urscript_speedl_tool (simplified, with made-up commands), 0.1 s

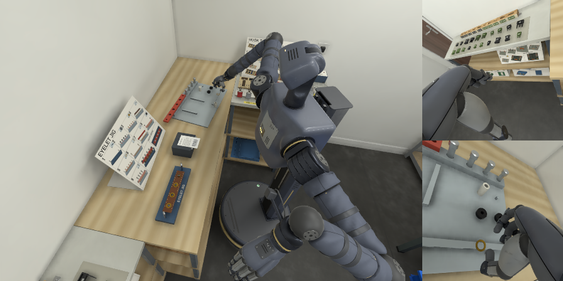R 77 936 1298, 0 100 0, -72 0 69, 18, tips 17 23 107, 17 70 108, 7 43 74, -10 41 66, -21 39 59. L 125 674 141, 0 100 0, 91 0 42, 96, tips 15 12 123, 21 -106 124, 4 -106 125, -13 -107 122, -28 -104 102. Base. Camera 990, 2 76 65, 100 -2 0

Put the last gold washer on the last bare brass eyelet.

right: speedl(in_tool([0.005, -0.001, 0.110, 0.00, 0.00, 0.00]), a=5)
right: rq_move(206)
right: set_thumb([0.000, 0.000, 0.000])
right: set_index([0.000, 0.000, 0.000])
right: set_middle([0.000, 0.000, 0.000])
right: set_ring([0.000, 0.000, 0.000])
right: set_little([0.000, 0.000, 0.000])
left: speedl(in_tool([0.000, 0.000, 0.000, 0.00, 0.00, 0.00]), a=5)
left: rq_move(0)
left: set_thumb([0.000, 0.000, 0.000])
left: set_index([0.000, 0.000, 0.000])
left: set_middle([0.000, 0.000, 0.000])
left: set_ring([0.000, 0.000, 0.000])
left: set_little([0.000, 0.000, 0.000])
set_base([0.000, 0.000, 0.00])
